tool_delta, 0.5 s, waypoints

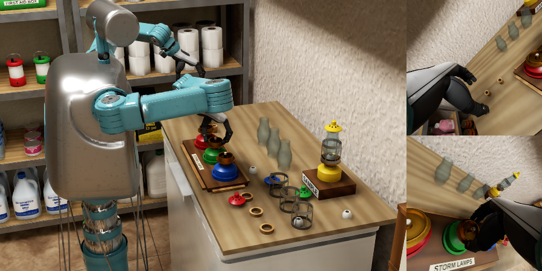R 29 842 1704, 0 100 0, 96 0 -27, 48, tips 5 11 123, 22 74 125, 5 74 124. L -71 737 2006, 0 100 0, -98 0 -17, 68, tips 15 -5 125, 21 -88 126, 4 -88 125. Base. Camera 957, -1 44 90, 100 2 0

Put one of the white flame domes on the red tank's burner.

R467517455500500490520t508493501i500513501m500513501 L500500501500500500499t500500500i500500500m500500500 B500500500
